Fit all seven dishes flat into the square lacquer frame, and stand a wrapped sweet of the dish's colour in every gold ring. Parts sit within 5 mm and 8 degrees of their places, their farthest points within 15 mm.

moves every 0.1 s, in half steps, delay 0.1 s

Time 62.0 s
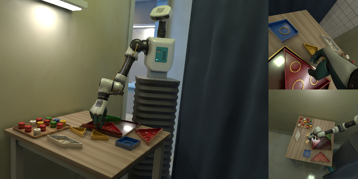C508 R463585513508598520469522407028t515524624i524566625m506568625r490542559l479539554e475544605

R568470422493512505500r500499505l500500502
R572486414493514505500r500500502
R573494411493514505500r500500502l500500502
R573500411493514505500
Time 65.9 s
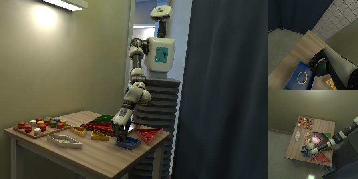C508 R494585474505599509448511415000t515541623i524549625m506550623r490540563l479540557e510529570

R458456573501518502500t500499502
R447474592503522501500t500501501i500501500
R441486601502524499500t500501500
R441496601500524500500t501507497i499496498m500497498r500500499l500501499
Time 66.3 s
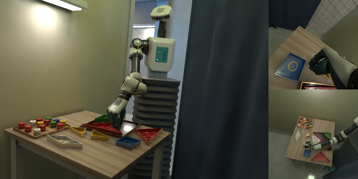C508 R484577492507599508436511424000t515540624i524550626m506550625r490540566l479539560e504541585

R439498602501524502500t500504499i499498499m500498499r500500497l501500497
R439498602501526502500l501500497
R441498601502526499500r500500497l500500497
R441498601502524499500r500501498
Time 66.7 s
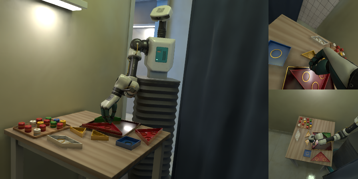C508 R471577512508599507424511436000t515541624i523550625m506550625r490540563l479539556e494548602

R441496601501524502500l500501499
R443498600501524502500r499501499l500501499
R441500598500524500500
R445506593500524500500
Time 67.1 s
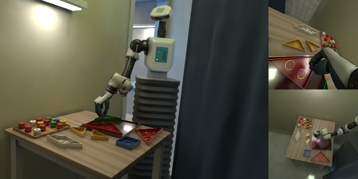C508 R460577531509599505415510449000t515541624i523550625m506550625r490541561l479540555e482549616

R451512584503522501500
R465520563503516501500
R479522536500508500500
R491516516500504500500
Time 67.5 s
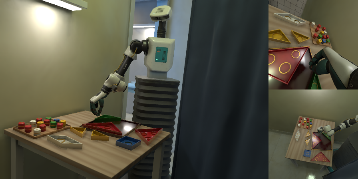C508 R451581547510599504409511461000t515541624i523550625m506550625r490541561l478540555e466543633

R498506504
hold
hold
hold
hold
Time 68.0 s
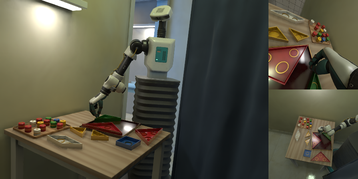C508 R450583548510599504408511462000t515541624i523550625m506550625r490541561l478540555e464542636

hold
R505498497
hold
R503498498
hold
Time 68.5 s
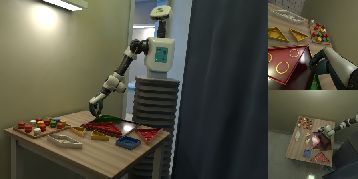C508 R450583548510599504408511462000t515541624i523550625m506550625r490541561l478540555e465542635

hold
R506488491500498500500t500502499i500499500m500500499
R514478481500496500500t500495500i501506501m500506500r500500502l501500501
R528474459500490500500t500488500i501513501m500514500r500498503l500500502
R542478437500484500500t500485500i500516500m500516500r500499505
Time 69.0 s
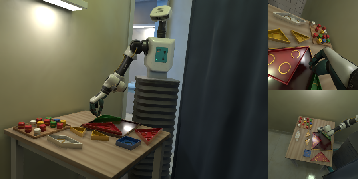C508 R452580545510599504409511460000t515539624i524553626m506553625r490541562l479540556e466543634

R551484419500480500500t500489500i500513499m500512500r500499503l500500502
R555490411500478500500i500506499
R559496409500478500500r500500501l500500501
R559498409500478500500l500500501
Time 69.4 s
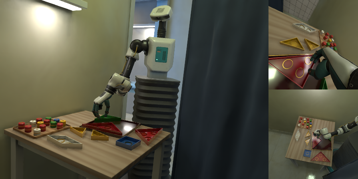C508 R462578528509599506416511447027t515526624i524568625m506568625r490540566l478540558e480548618

R559498409500478500500
R557496410498478501500
R556498413498478501500l501499501
R558498412498478501500
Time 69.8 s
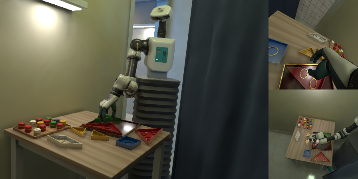C508 R474578509508599508425511434027t515526624i524567625m506568625r490540566l478540559e495547601

R558498412499478498500
R558496412499478498500
R558500412498476501500
R556508415498478501500
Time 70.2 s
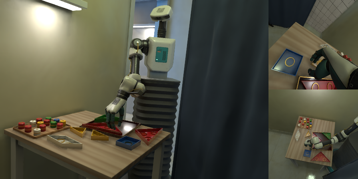C508 R487578487506599510439512422027t515526624i524567625m506568625r490540566l479539559e506538582

R548524426497482499500
R540536438497484499500
R526538463499490498500
R513530484499496498500
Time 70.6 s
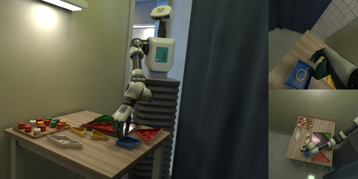C508 R495584475505599510448511415027t515526624i524567625m506568625r490540566l479539559e510531572

R505518497
R503506501498500501500
hold
hold
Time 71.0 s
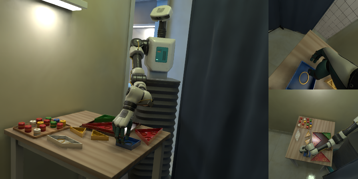C508 R496588473505599510449511415027t515526624i524567625m506568625r490540566l479539559e510528569

hold
hold
R499496503
R499496506
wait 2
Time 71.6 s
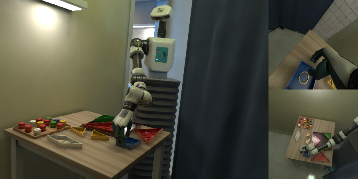C508 R496588473505599510449511415027t515526624i524567625m506568625r490540566l479539559e510528570

hold
R501508504t500504500i500496500m500496500
R499520506
R499522506t500504500i500496500m500496500
R499512503t500504500i500495500m500495500
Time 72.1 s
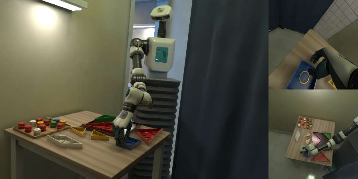C508 R495591474505599510449511415022t515528624i524565625m506565625r490540566l479539559e510528570

R501504502
Rt500503500i500495500m500495500
Rt500504500i500495500m500495500
R502496503499500498500i500495500m500495500
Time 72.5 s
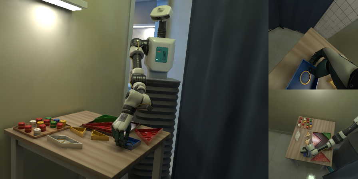C508 R495593474505599510449511415013t515532624i524560625m506560625r490540566l479539559e510528570

Rt500504500i500495500m500495500
Rt500504500i500495500m500495500
Rt500504500i499495500m500495500
R501492502t500502500
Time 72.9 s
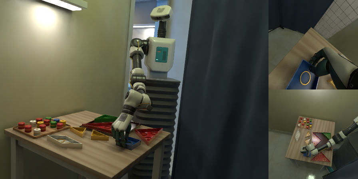C508 R495593474506599510449511415002t515537624i524553626m506553625r490540566l479539559e510529570

R501480502t500506498i499497498m500498498r500501499
R501464502t501513495i498495497m499496497r500500497l500500497
R500444507t502518493i498493497m499494496l501500497
R494434519500504500500i498493497r500500497
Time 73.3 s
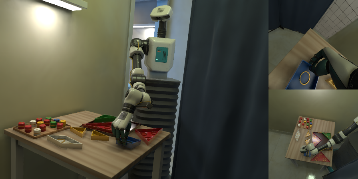C508 R495590474506599509449511415000t515537624i524552625m506552625r490540565l479539559e510529571

R474440547500512500500i498492497m499493497r500500497l501501498
R454454575501518502500r500500497l501500498
R444474595501522502500r500500497l500500498
R440486600500524500500r500500497l500500498
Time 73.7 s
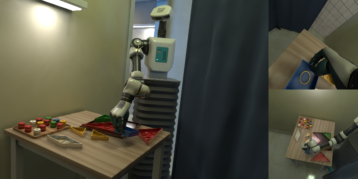C508 R490579483506599509443511419000t515538624i523552625m505552625r490540562l479540555e508536579

R440494600502524499500
R440496600502526499500r500501497l500501498
R441498598501526502500
R440498600501524502500
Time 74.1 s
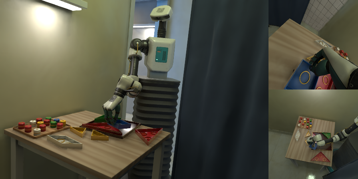C508 R477577503508599507429511430000t515538624i523552625m505552625r490540559l479540553e499545595

R441496598502524499500t501516494r500501499l500501499
R441498598502524499500
R440498600503524501500
R441500598501524502500r500502499
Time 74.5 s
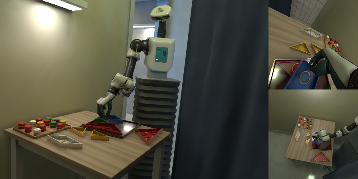C508 R465577524509599506418511444000t515538624i523552625m505552625r490541557l478541551e486549613

R445506593500524500500
R452514582502520499500
R466520557502514499500
R481522532500508500500
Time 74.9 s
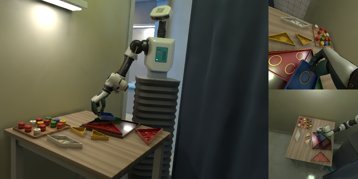C508 R453579543510599504410511458000t515538624i523552625m505552625r490543556l478542551e468544631

R493516515501504502500
hold
hold
hold
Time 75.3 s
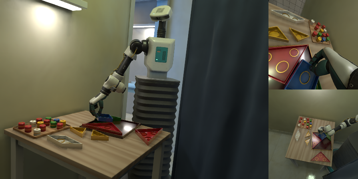C508 R450583548510599504408511462000t515538624i523552625m505552625r490543556l478542551e464542636

hold
hold
hold
R503498498
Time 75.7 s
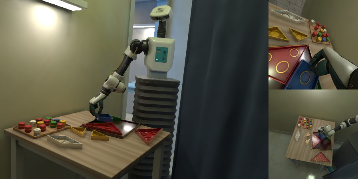C508 R450583548510599504408511462000t515538624i523552625m505552625r490543556l478542551e464542636

R504498495
hold
hold
hold
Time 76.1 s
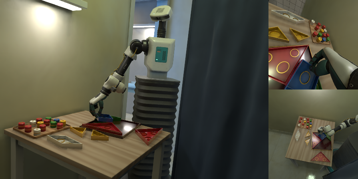C508 R450583547510599504408511462000t515538624i523552625m505552625r490543556l478542551e465542635

R500500500502500492500
R499502498503500486500
R499502496504498485500
R499504496503498486500
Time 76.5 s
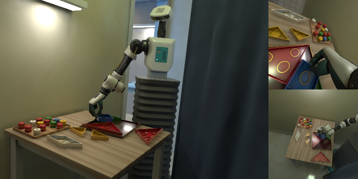C508 R450583547515599505409515462000t515538624i523552625m505552625r490543556l478542551e461541635

R499510496502498492500
R502518499
R504526499
R503530498
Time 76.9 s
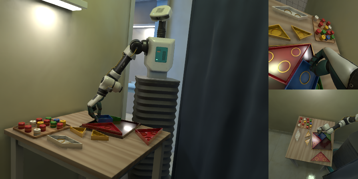C508 R450587547521598507411522461000t514538624i523552625m505552625r490543556l478542551e460539635

R499522496
R495508493
hold
R499498498
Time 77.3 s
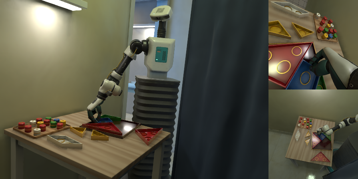C508 R449591546521598507411522461000t514538624i523552625m505552625r490543556l478542551e461540634

R502498499t500516494
hold
hold
Rt500508497i500496498m500497498
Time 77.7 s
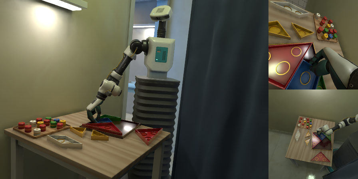C508 R449591546521598507411522461000t514538624i523552625m505552625r490543556l478542551e461541634

R502494499t501500500i500501500m500499500
Rt500498500i500502500m500502500
R503494501t500496500i499504500m500504500
R503482501t500490500i500512500m500513500r500499502l500499501
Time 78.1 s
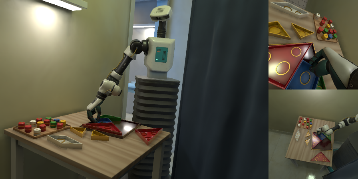C508 R449591546521598507411522461002t514536624i523553625m505553625r490543556l478542551e461540634

R499464498t501489500i500514500m500515500r500497503l500499504
R488440494497500507500t501493500m501511500r500498506l500499503
R472426488496498515500m501504500r500499504l501499505
R459436482494498523500i501501500
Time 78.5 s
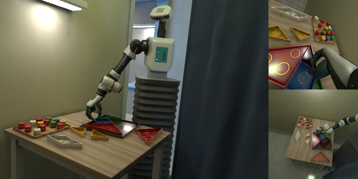C508 R448584545519598506410520460026t515526624i523566625m505567625r490540559l478540554e457538634

R449456479492498527500r500500502l501499504
R456478482493498525500
R472490488494498516500r500500502
R488496494497498509500r500500502l500500501
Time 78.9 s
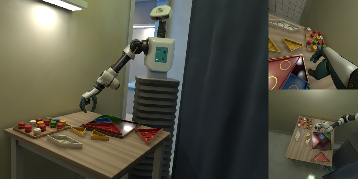C508 R437575541501600501409501458027t515526624i524567625m506568625r490540563l479539559e452534632

hold
Rr500500502
hold
B500500501
B500498509
